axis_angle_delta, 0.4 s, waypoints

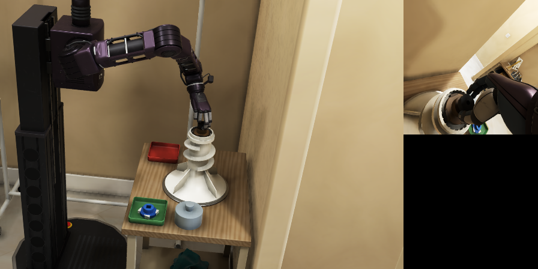R 502 -65 282, 0 0 -100, 47 -88 -1, 35, tips 13 16 105, 20 64 105, 5 63 105, -8 33 55, -18 32 50. Base. Camera 472 -1764 1208, 2 87 -50, 99 4 10

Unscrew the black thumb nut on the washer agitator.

position: 0.1 0.1 0.1; rotation: -0.01 0.00 -1.00 29.9; gripper: 1.4; thumb: 0.0 1.3 -0.3; index: -0.1 -0.7 -0.1; middle: 0.0 -0.6 -0.2; ring: 0.0 0.0 -0.2; little: 0.0 0.0 -0.1
base: 0.0 0.0 0.0
